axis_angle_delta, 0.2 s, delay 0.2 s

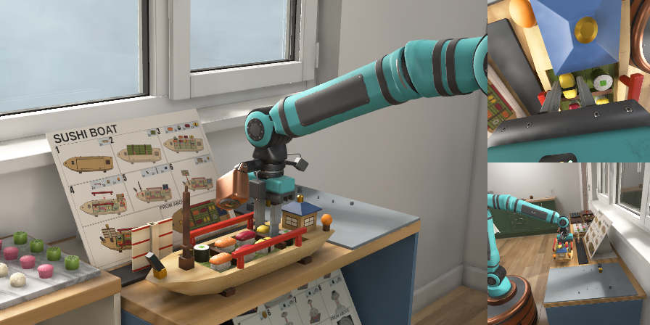R 664 63 59, 0 0 -100, -99 -11 0, 31. Camera -448 1062 596, 74 -62 -25, -64 -77 2

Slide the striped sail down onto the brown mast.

position: 0.0 0.0 -0.3
